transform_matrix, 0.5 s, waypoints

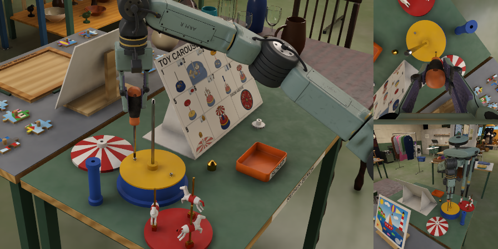R 782 295 231, -1 1 -100, 62 78 0, 31. Base. Camera -20 1034 835, 55 -65 -52, -74 -67 4
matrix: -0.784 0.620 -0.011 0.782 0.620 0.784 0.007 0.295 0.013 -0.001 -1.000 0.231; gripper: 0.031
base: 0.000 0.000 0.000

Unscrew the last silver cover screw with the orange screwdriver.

matrix: 0.228 0.974 0.000 0.780 0.974 -0.228 0.012 0.297 0.012 -0.003 -1.000 0.231; gripper: 0.022
